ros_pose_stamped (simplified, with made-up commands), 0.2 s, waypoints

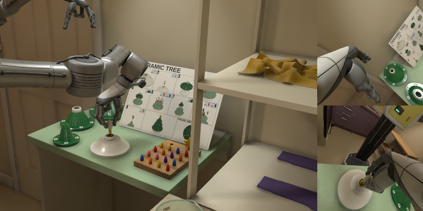R 639 -132 110, 0 -2 -100, -98 22 0, 14, tips 16 35 134, 26 66 135, 7 64 135, -11 47 60. L 697 239 409, 0 0 -100, -100 0 0, 104, tips 9 10 133, 26 -112 135, 6 -113 135, -11 -44 72. Base. Camera 86 -1229 655, 54 76 -36, 82 -57 2
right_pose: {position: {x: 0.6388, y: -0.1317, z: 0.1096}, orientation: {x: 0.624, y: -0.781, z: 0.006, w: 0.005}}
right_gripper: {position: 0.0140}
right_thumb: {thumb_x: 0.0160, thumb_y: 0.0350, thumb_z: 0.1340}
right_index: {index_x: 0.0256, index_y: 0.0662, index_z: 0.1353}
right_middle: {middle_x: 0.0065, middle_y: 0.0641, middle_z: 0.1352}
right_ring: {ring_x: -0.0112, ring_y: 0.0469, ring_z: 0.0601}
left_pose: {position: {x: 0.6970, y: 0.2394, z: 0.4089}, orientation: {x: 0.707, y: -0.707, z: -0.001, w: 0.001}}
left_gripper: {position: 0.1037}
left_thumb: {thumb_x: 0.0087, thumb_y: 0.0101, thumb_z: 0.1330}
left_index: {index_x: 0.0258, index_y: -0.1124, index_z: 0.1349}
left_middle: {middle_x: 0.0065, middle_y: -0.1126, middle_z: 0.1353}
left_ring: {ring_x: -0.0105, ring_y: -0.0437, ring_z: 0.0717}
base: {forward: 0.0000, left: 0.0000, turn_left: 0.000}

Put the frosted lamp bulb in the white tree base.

right_pose: {position: {x: 0.6392, y: -0.1316, z: 0.1056}, orientation: {x: 0.624, y: -0.781, z: 0.006, w: 0.005}}
right_gripper: {position: 0.0000}
right_thumb: {thumb_x: 0.0160, thumb_y: 0.0470, thumb_z: 0.1309}
right_index: {index_x: 0.0245, index_y: 0.0600, index_z: 0.1334}
right_middle: {middle_x: 0.0064, middle_y: 0.0596, middle_z: 0.1326}
right_ring: {ring_x: -0.0110, ring_y: 0.0466, ring_z: 0.0600}
left_pose: {position: {x: 0.6970, y: 0.2393, z: 0.4089}, orientation: {x: 0.707, y: -0.707, z: 0.000, w: 0.001}}
left_thumb: {thumb_x: 0.0088, thumb_y: 0.0100, thumb_z: 0.1331}
left_index: {index_x: 0.0259, index_y: -0.1125, index_z: 0.1348}
left_ring: {ring_x: -0.0106, ring_y: -0.0437, ring_z: 0.0716}
base: {forward: 0.0002, left: -0.0002, turn_left: 0.000}
